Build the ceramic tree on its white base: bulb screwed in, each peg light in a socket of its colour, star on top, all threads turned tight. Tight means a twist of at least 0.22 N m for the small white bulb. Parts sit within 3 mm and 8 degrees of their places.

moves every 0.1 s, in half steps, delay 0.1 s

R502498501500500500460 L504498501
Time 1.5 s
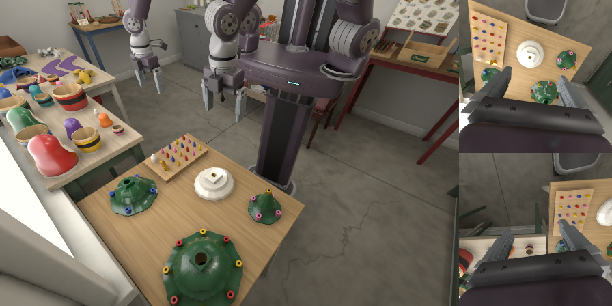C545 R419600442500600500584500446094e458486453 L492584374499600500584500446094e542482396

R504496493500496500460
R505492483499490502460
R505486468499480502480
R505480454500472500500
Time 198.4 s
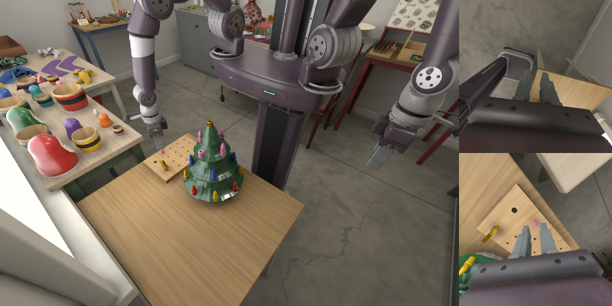C545 R426646406501600500466500594022e445523421 L591596338500600500443500418022e581475364

hold
hold
hold
hold
R499516502
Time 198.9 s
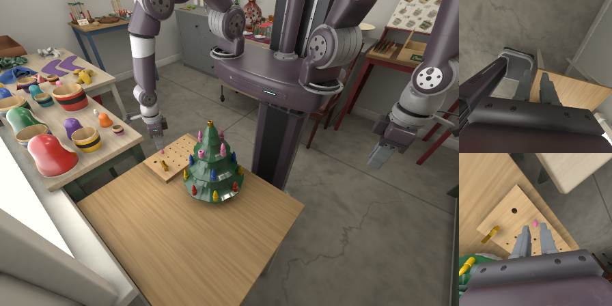C545 R426646406500600500466500594022e445523421 L591596338500600500443500418022e581475364

R499534502
R500540500
R500536500500500500500
R501522502
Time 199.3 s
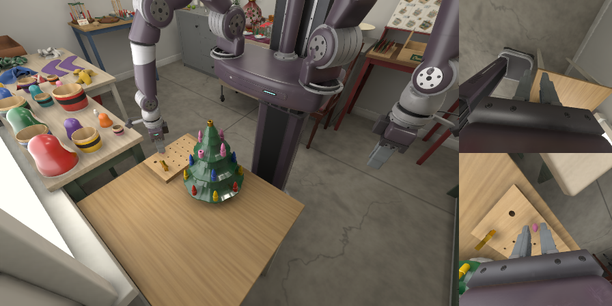C545 R426653406500600500466500594022e443531420 L591596338500600500443500418022e581475364

R501508502500500500500
hold
hold
R501500502500500500487
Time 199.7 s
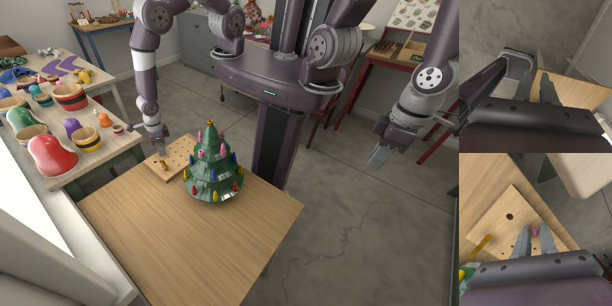C545 R426656406500600500466500594022e443532419 L591596338500600500443500418022e581475364

hold
hold
hold
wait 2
R500478500
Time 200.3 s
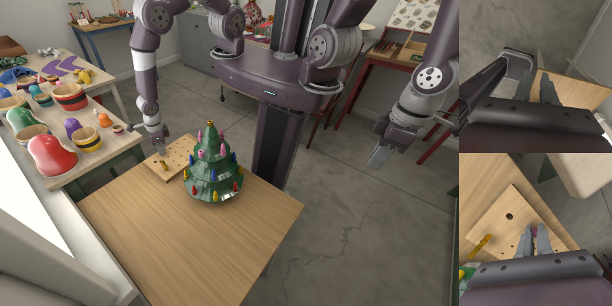C545 R426656406500600500466500594012e443532419 L591596338500600500443500418022e581475364

R502454499
R514428489500496500500
R530414477500490500500
R545414461500486500500
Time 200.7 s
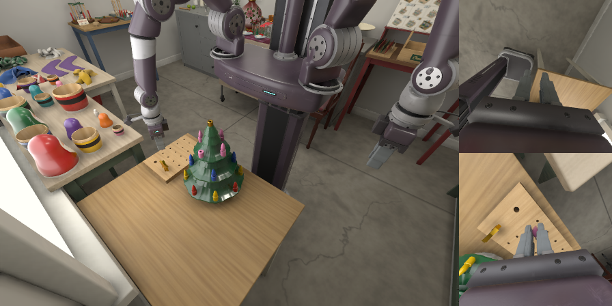C545 R429642404499600500463500593012e448519419 L591596338500600500443500418022e581475364

R556424450501482498500
R565432442501480498500
R568438439501480498500
R570440437499478498500
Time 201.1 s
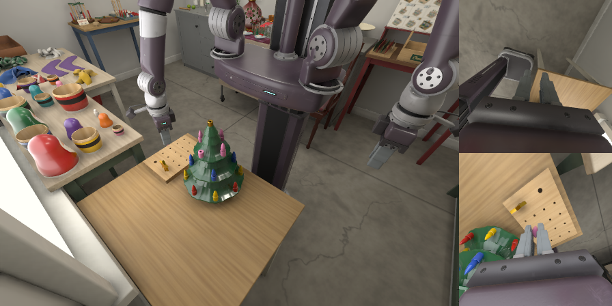C545 R442627392499600500450499587012e461507415 L591596338500600500443500418022e581475364

R570440437499478498500
R570440439501478498500
R570440439501478498500
R568440439499480498500
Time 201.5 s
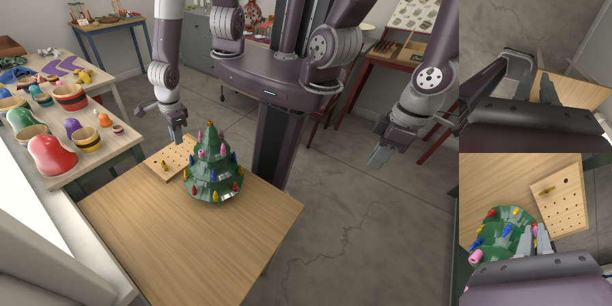C545 R454616380499600501438499579012e470500413 L591596338500600500443500418022e581475364

R568440437499480498500
R568442437501478498500
R565448440501478498500
R553466453499484498500
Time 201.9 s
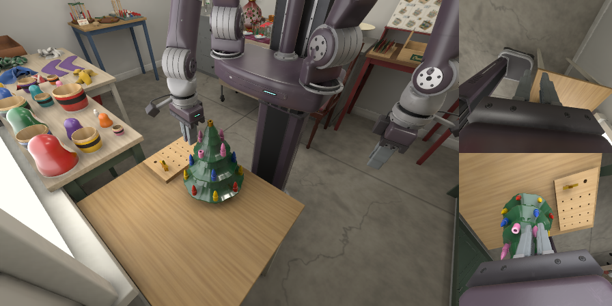C545 R471602365499600501426499567012e482494410 L591596338500600500443500418022e581475364

R539484467499488498500
R519494485
hold
R499500502
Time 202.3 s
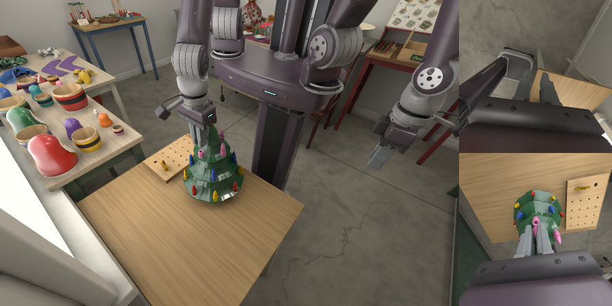C545 R476600360500600500422500563012e485494409 L591596338500600500443500418022e580475364

hold
hold
hold
hold
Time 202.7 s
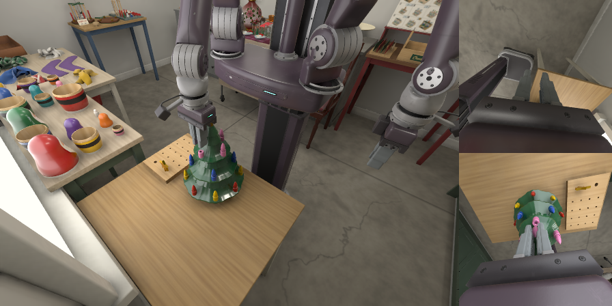C545 R476601360500600500422500563012e485494409 L591596338500600500443500418022e581475364

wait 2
R499504504
R499508504
R498510501
R498510501
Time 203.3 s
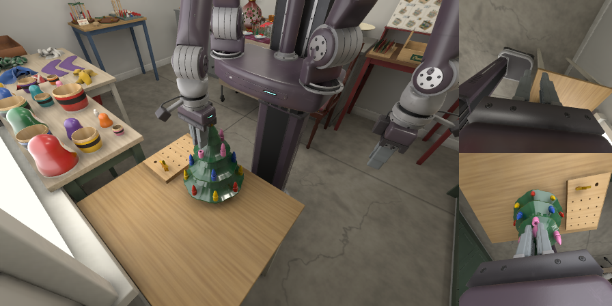C545 R476602360500600500422500563012e485495408 L591596338500600500443500418022e581475364

R499510502
R499508502
R499510504
R499510504
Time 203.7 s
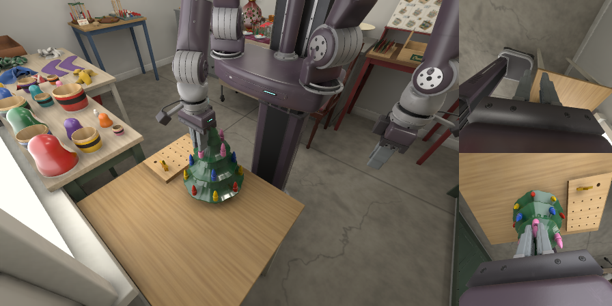C545 R475604360500600500422500563012e484497407 L591596338500600500443500418022e580475364

R499510502
R499510502
R501510502500500500510
hold
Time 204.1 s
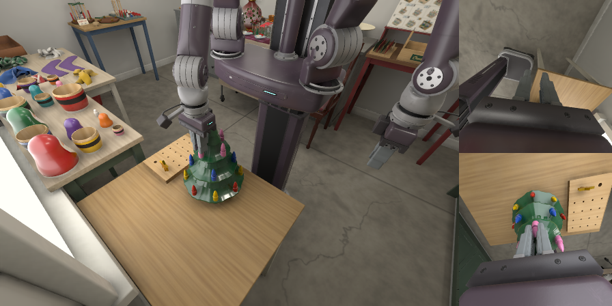C545 R475607360500600500422500563012e484498406 L591596338500600500443500418022e581475364

hold
hold
R499500504
hold
hold
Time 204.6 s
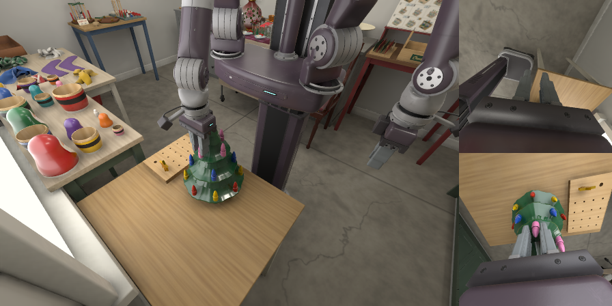C545 R475608360500600500422500563022e484498406 L591596338500600500443500418022e580475364

R499498502
hold
R499496502
R499482502
R499460504
R491444508500508500500
R482440513500520500503
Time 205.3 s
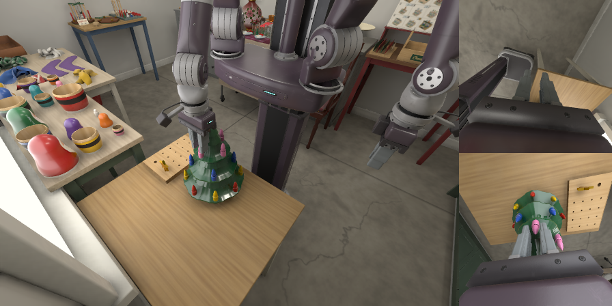C545 R475602360500600500423500564022e484494409 L591596338500600500443500418022e581475364

R472462517500530500500
R467492520500536500500
R465516519500538500500
R465528519500538500500
